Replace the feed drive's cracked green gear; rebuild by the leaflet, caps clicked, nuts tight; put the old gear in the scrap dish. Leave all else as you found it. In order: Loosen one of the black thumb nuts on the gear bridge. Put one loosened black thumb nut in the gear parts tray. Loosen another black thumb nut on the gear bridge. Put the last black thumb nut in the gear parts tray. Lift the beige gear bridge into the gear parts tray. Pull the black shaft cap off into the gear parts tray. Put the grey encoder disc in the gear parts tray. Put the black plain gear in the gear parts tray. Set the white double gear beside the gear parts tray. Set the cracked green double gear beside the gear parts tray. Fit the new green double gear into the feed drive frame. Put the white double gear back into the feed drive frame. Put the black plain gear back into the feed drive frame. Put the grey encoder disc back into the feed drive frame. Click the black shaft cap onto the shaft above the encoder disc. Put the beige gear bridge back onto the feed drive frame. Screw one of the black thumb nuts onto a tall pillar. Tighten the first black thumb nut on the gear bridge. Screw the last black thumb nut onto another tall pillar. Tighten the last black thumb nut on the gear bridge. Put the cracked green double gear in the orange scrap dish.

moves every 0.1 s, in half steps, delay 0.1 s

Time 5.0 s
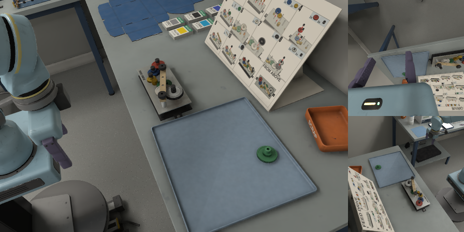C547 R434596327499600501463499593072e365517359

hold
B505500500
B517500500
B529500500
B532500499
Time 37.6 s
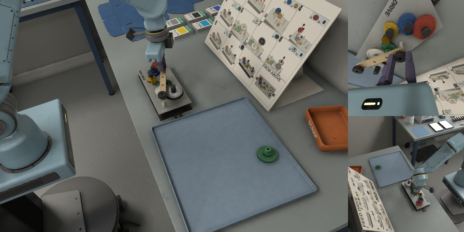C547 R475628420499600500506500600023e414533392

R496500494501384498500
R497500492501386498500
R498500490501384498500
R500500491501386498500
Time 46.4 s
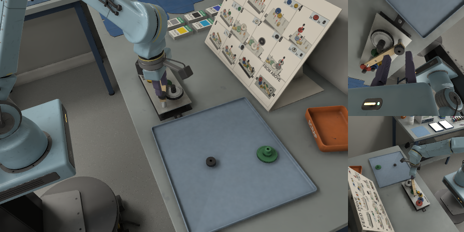C547 R476622380500600500470500405033e408535407

R497524503
R497528501
R500524500
R500518500501500498482
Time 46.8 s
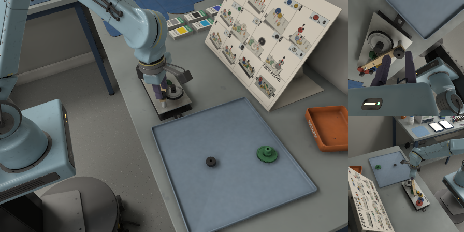C547 R475627381500600500470500405033e410536408

R501510503
R501502507
R502500505
hold
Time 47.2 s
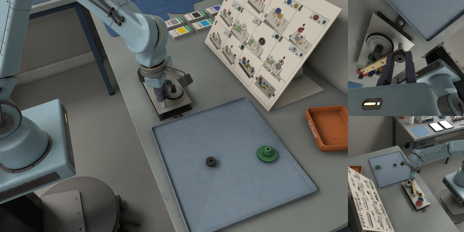C547 R475629381501600500470500405024e411537409

hold
hold
hold
R504500500499462502500
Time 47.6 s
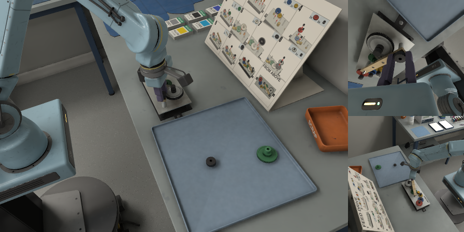C547 R475629381501600500470500405023e411537409

R509500500499424502500
R511500500500398500500
R512500503500384500500
R511500505500380500500
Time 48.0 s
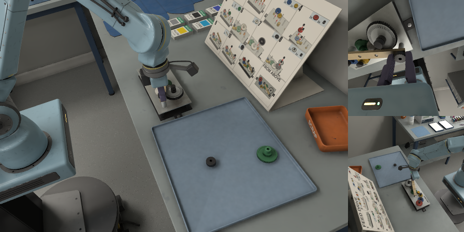C547 R477629382500600500539500408023e412534400

R510500507500382500500
R507498509500382500500
R506498511500380500500
R502498510498380499500
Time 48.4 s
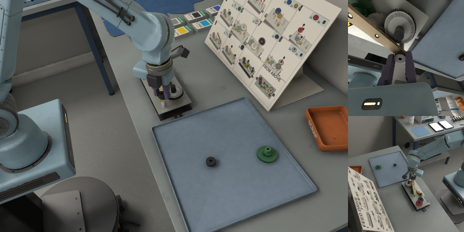C547 R479629384500600501596500473023e413532392

R500498511498382499500
R498498510498382499500
R496498509498380499500
R495498507498382499500
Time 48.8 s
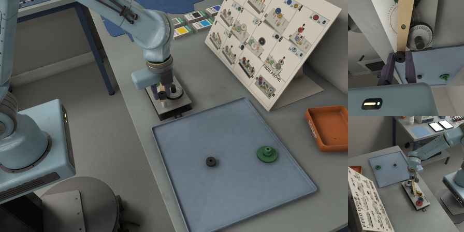C547 R478629386500600500582500557023e413531385

R493498506498380499500
R492498503498384499500
R491498500498384499500
R492498499498386499500
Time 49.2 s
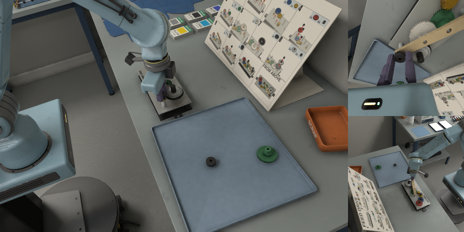C547 R476629387499600500509500600023e412529379

R491498496498384499500
R493498495499388497500
R494498493499392497500
R496498489499390497500
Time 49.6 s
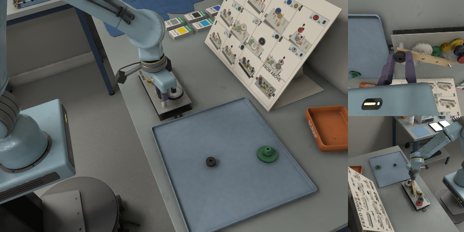C547 R474629386499600500432499573023e412529373

R498496490499390497500
R500496489499390497500
R503496488499390497500
R505496489499390497500
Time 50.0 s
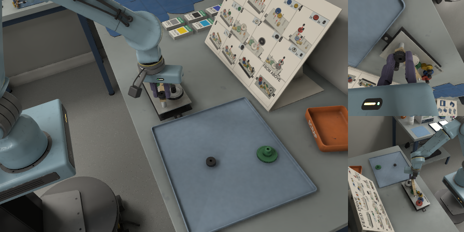C547 R473629384499600500400499500023e412529367

R507496490499390497500
R508496491502392496500
R510496491502394496500
R512496492501392498500
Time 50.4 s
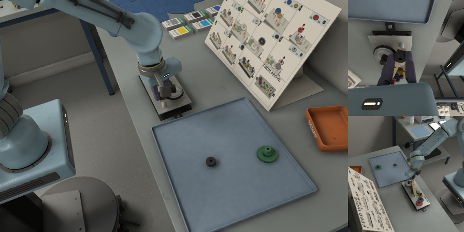C547 R474629382499600500432499427023e413530360

R511496494501398498500
R511496496501410498500e509510465
R508496497501440498500
R505496498501474498500
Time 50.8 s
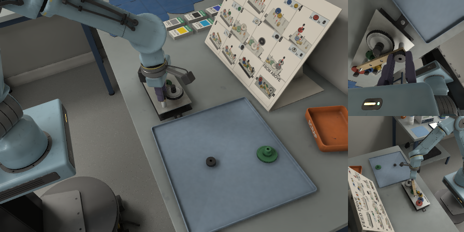C547 R476629382499600500489500401023e415532354

R503496499501496498500
hold
R501496498501502498510
R502496496501502498506
